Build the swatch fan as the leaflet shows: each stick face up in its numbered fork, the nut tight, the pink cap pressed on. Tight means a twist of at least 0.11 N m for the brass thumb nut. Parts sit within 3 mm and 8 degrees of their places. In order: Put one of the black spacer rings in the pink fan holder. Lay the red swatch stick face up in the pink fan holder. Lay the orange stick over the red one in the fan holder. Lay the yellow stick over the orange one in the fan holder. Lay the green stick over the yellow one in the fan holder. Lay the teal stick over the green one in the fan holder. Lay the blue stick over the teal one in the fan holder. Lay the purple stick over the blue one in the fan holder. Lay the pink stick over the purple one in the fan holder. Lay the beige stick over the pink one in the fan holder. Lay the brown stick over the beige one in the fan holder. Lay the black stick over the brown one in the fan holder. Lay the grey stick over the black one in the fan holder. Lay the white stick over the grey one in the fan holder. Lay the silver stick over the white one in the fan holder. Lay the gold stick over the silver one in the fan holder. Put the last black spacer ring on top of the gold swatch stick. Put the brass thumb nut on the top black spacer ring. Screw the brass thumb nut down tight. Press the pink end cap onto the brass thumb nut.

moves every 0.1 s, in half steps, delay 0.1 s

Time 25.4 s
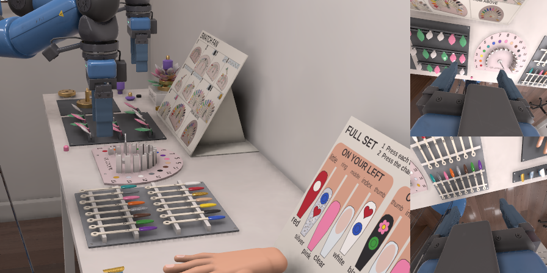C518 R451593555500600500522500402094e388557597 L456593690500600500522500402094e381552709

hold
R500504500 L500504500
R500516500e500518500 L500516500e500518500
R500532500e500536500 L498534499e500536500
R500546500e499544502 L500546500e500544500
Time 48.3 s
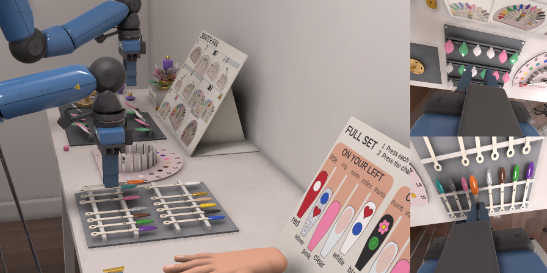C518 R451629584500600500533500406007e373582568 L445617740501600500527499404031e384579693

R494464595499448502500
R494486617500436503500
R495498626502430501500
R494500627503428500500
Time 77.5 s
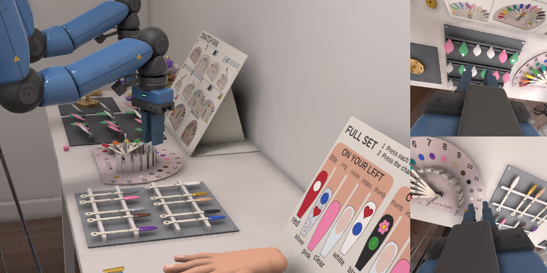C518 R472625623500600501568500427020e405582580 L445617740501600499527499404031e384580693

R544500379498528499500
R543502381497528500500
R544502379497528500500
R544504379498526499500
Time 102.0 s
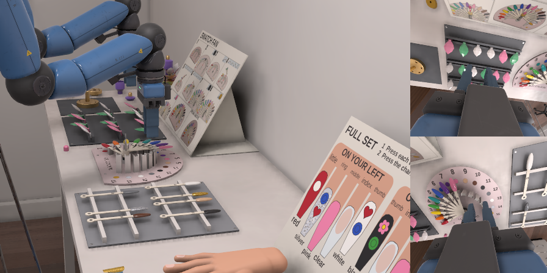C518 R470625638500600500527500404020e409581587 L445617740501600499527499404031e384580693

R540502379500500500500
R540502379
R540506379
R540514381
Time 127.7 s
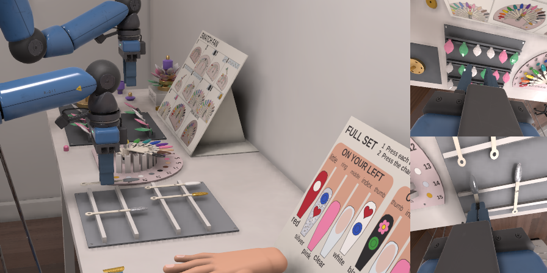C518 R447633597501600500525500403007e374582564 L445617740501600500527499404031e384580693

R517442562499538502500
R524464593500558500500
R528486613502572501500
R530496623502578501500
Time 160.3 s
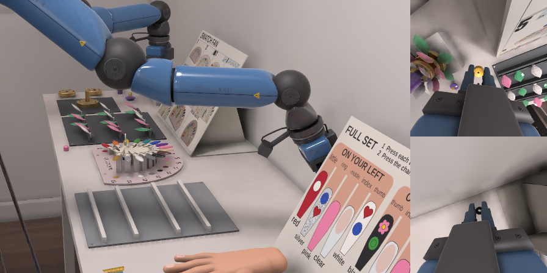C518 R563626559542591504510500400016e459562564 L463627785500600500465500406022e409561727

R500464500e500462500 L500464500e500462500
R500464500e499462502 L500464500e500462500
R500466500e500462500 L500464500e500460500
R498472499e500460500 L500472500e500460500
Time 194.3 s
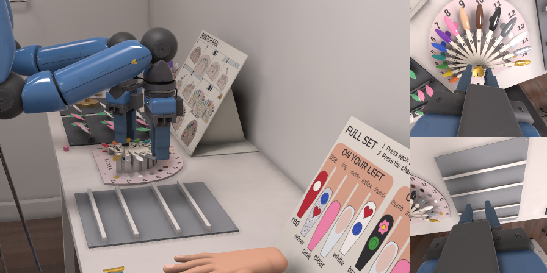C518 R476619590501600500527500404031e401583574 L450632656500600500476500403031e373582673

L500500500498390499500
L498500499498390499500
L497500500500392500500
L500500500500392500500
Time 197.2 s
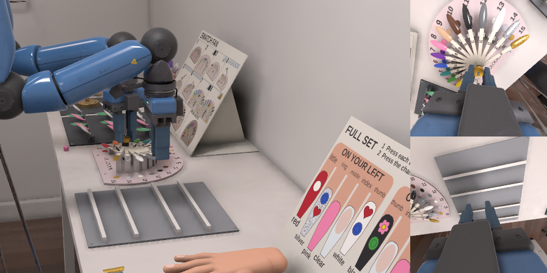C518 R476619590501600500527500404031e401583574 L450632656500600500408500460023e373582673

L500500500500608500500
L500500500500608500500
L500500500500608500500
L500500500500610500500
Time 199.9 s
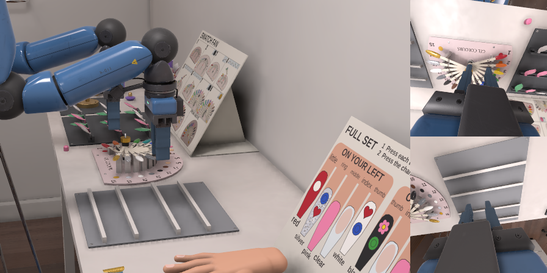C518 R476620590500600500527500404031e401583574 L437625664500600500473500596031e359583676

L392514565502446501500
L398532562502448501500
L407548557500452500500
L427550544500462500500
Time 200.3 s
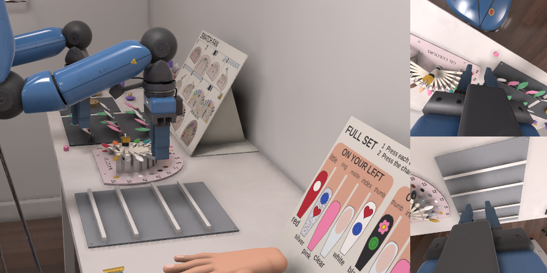C518 R476619590501600500527500404031e401583574 L415632677501600499438501578031e335579674

L448544530502474501500
L472528516502488501500
L489514507502496501500
hold
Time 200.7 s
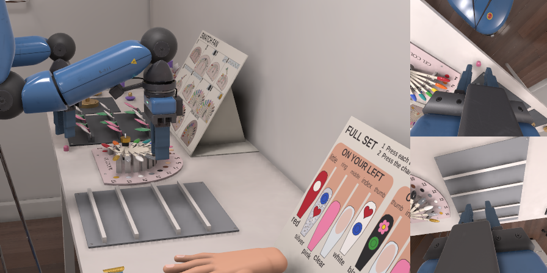C518 R476619590501600500527500404031e401583574 L407638681500600500429500570031e328577671

hold
L500500500500500500500
hold
L500502500
L500514500
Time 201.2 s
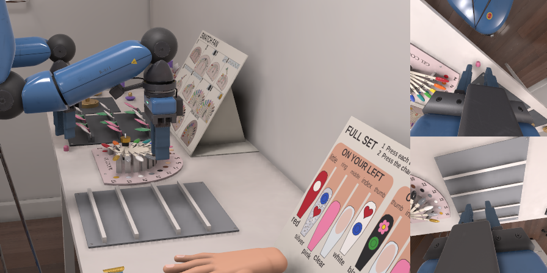C518 R476619590501600500527500404031e401583574 L407639681500600500428500570031e328577671

L501526498
L501534498
L500536500500500500469
L500526500
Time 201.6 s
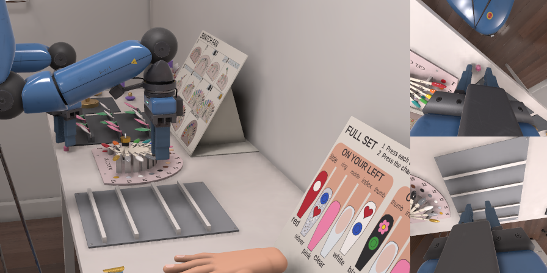C518 R476619590500600500527500404031e401583574 L408645681500600500428500570031e329577671

L500514500
hold
hold
L500502500
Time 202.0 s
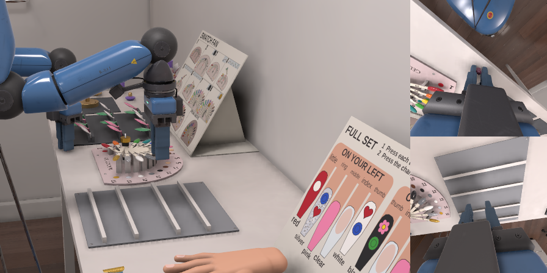C518 R476619590501600500527500404031e401583574 L408647681500600500428500570013e329577671

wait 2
L500488500
L500468500
L501440498
L507420495
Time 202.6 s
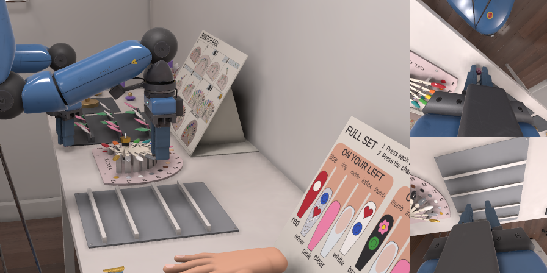C518 R476619590500600500527500404031e401583574 L408640681500600500428500570013e329577671

L528414481
L554418466
L582440450
L603464441
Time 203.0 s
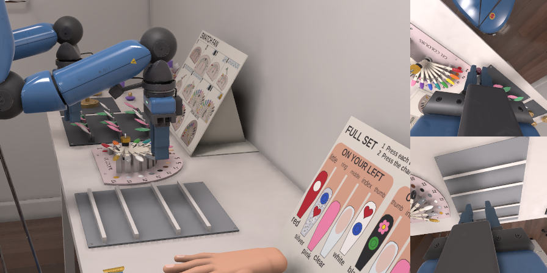C518 R476619590501600500527500404031e401583574 L419624675500600500429500570013e340581676

L610484434
L608494435
L595498440498500499500
L581500449
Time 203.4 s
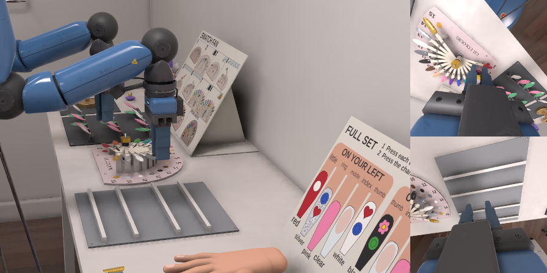C518 R476619590500600500527500404031e401583574 L442622661499600500429499570013e366583674

L556502465
L532500482
L513500493
L504500498
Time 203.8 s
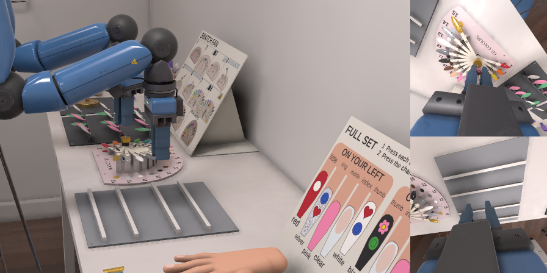C518 R476619590500600500527500404031e401583574 L450622656500600500429500570013e374582672

hold
hold
L500502500
L500506500
L499512502
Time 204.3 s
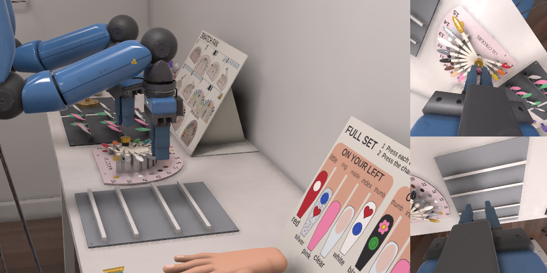C518 R476619590500600500527500404031e401583574 L450623656500600500429500570013e374582672

L499516502
L500518500
L498520499
L498520499
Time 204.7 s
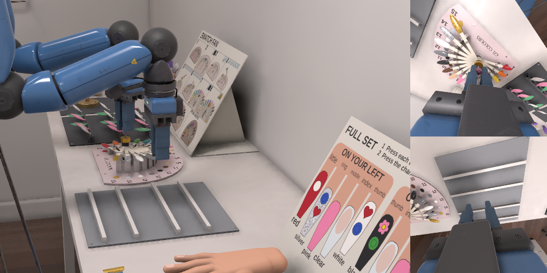C518 R476619590501600500527500404031e401583574 L450627656500600500429500570013e374582673

L500520500
L500516500
L500514500
hold
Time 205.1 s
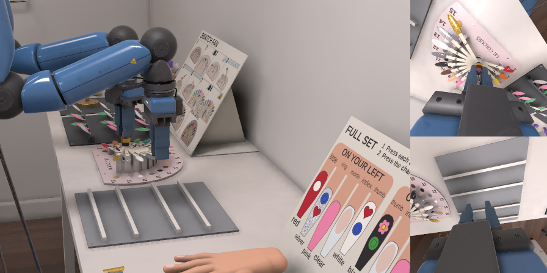C518 R476619590501600500527500404031e401582574 L450629656500600500429500570013e373582673

L500516500
hold
hold
L499510502
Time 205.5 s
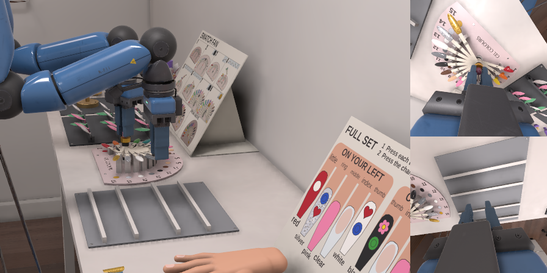C518 R476619590501600500527500404031e401583574 L450629656500600500429500570013e373582673

L499506502
L500500500
L500496500
hold
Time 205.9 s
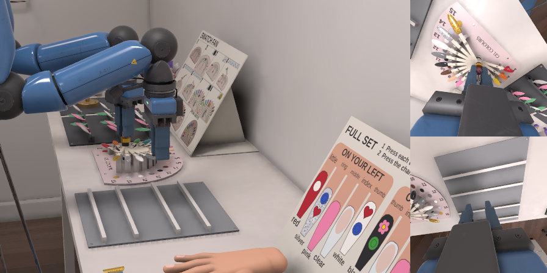C518 R476620590500600500527500404031e401583574 L450629656500600500429500570013e373582673

hold
L500496500500500500532
hold
hold
hold
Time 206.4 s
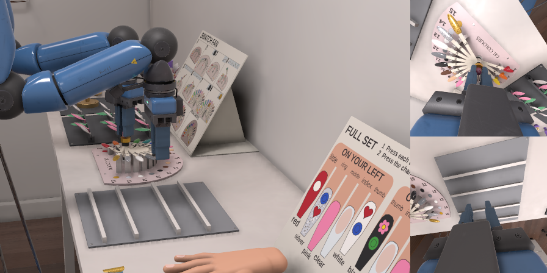C518 R476619590501600500527500404031e401583574 L450629656500600500429500570013e373582673

hold
hold
hold
hold
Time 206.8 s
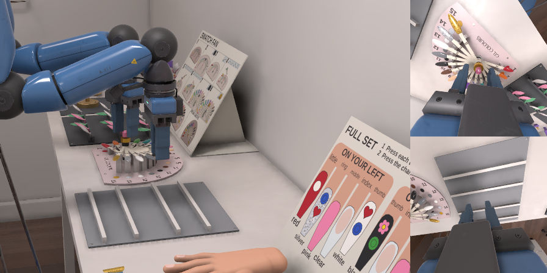C518 R476619590501600500527500404031e401583574 L450628656500600500429500570045e373582673

L500498500
L500488500
L497476500
L497462500
L499454502
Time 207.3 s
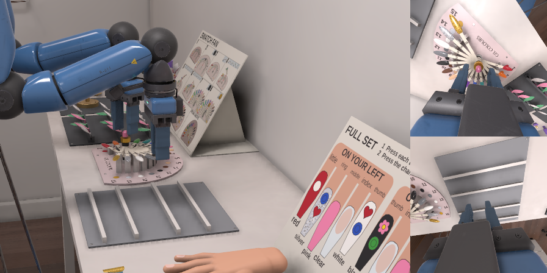C518 R476619590500600500527500404031e401583574 L450625656500600500429500570045e374582672

L501466508
L500486523500498500500
L498496557500494500500
L497498592500492500500
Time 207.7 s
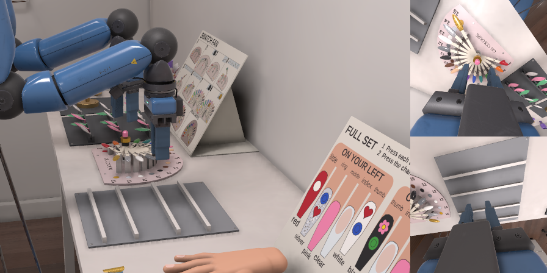C518 R476619590500600500527500404031e401583574 L450619660500600500428500569045e374582673

L494500615500490500500
L492500623500488500500
L494500627502488501500
R500500500 L495500626503490500500
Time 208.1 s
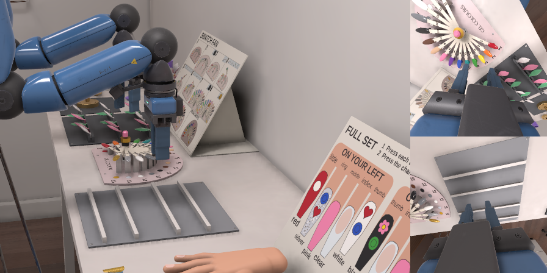C518 R476619590501600500527500404031e401583574 L449619685500600499422501563045e373582677

L495500613503490500500
L496500599503490500500
L497500572
L498500544502496501500
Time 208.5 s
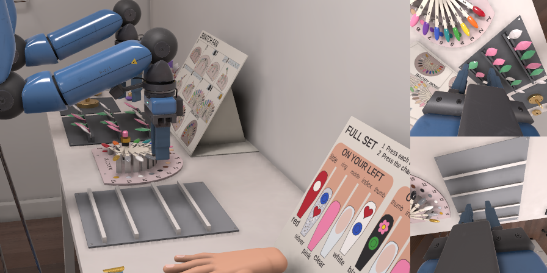C518 R476619590500600500527500404031e401583574 L448619708500600499418501557045e376582681

L500500520
hold
L500500500
hold
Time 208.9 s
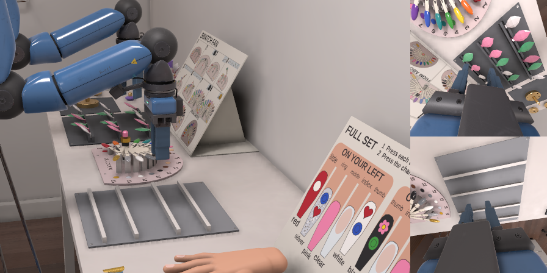C518 R476619590500600500527500404031e401583574 L447619712500600500417500556045e377582682

hold
hold
hold
hold
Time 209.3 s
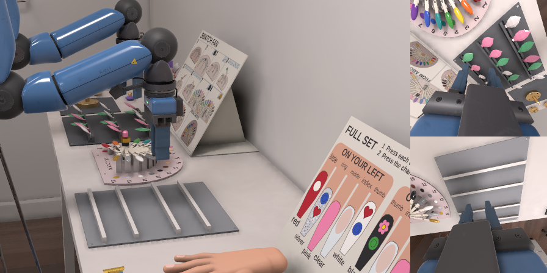C518 R476619590501600500527500404031e401583574 L447619712500600500417500556045e377582682

hold
hold
hold
hold
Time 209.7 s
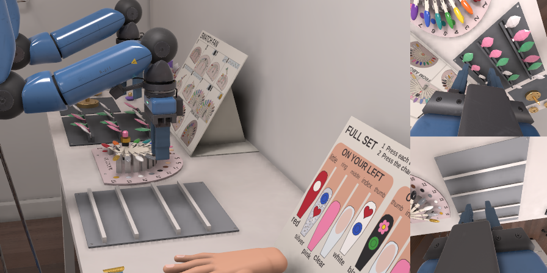C518 R476619590501600500527500404031e401583574 L447619712500600500417500556045e377582682

done
